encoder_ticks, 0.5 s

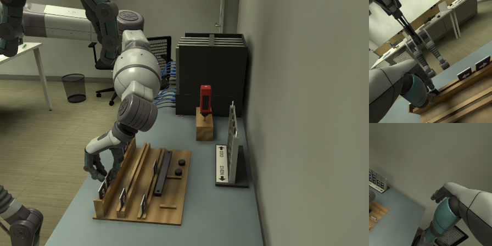R joints 16 124 23 119 102 -58 45, 605 -339 1339, 0 0 -100, 100 0 0, 119, tips 21 -14 152, 30 130 154, 6 130 155. L joints 105 22 -105 98 117 -84 -110, 512 -22 873, 0 0 -100, 100 -1 0, 12, tips 21 -42 153, 29 -74 155, 6 -74 155. Torso joints 488. Base. Camera 808 -720 1433, -7 88 -47, 100 8 0
2229,3458,2315,3402,3204,1389,2558,119,21,-14,152,30,130,154,6,130,155,3239,2301,849,3167,3374,1096,797,12,21,-42,153,29,-74,155,6,-74,155,488,0,0,2048

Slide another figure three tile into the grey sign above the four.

2228,3458,2315,3402,3204,1390,2558,119,21,-14,152,30,130,154,6,130,155,3242,2300,841,3166,3376,1102,794,0,21,-46,153,29,-65,155,6,-66,154,489,0,0,2048
